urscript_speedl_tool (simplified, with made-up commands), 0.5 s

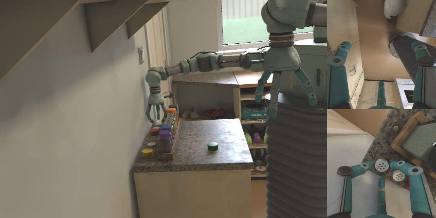R -82 531 1629, -2 100 0, -6 0 -100, 46, tips 0 -31 146, 27 16 146, -27 16 146. L 288 250 809, 0 100 0, -47 0 88, 142, tips 0 82 147, 71 -41 147, -71 -41 147. Base. Camera 568, -3 28 96, 100 10 0

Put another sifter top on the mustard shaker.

right: speedl(in_tool([0.002, 0.000, 0.018, 0.00, 0.03, 0.00]), a=5)
right: rq_move(182)
right: set_thumb([0.000, 0.003, 0.001])
right: set_index([-0.003, -0.003, 0.000])
right: set_middle([0.002, -0.003, 0.000])
left: speedl(in_tool([0.000, 0.000, 0.000, 0.00, 0.00, 0.00]), a=5)
left: rq_move(0)
left: set_thumb([0.000, 0.000, 0.000])
left: set_index([0.000, 0.000, 0.000])
left: set_middle([0.000, 0.000, 0.000])
set_base([0.000, 0.000, 0.000])
